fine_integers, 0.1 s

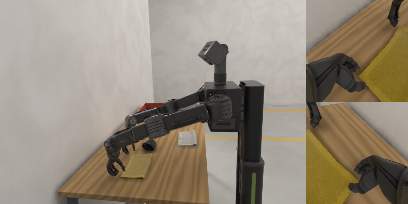R 606 -62 48, -46 10 -88, 87 24 -43, 35, tips 13 16 104, 18 63 105, 3 63 105, -11 64 102, -24 65 92. L 597 180 47, -47 -15 -87, -87 26 42, 38, tips 13 -14 104, 18 -65 105, 3 -65 105, -10 -65 102, -23 -67 92. Base. Camera 182 1235 676, 19 -96 -22, -98 -18 -6
60616,-6158,4751,-16864,-20939,2979,3451,1260,1599,10424,1808,6312,10531,317,6309,10516,-1061,6351,10198,-2351,6510,9223,59736,18021,4684,16505,-20684,-2436,3796,1268,-1415,10425,1794,-6450,10525,295,-6492,10490,-1043,-6497,10209,-2286,-6677,9213,0,0,0

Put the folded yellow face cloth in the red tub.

61160,-6233,5923,-17296,-21187,2479,4173,1277,1210,10417,1805,6663,10528,319,6633,10515,-1058,6731,10196,-2349,6906,9221,60428,18104,5875,17026,-20935,-1901,4131,1269,-1238,10424,1793,-6692,10524,296,-6643,10489,-1042,-6751,10212,-2288,-6826,9212,-15,-21,0
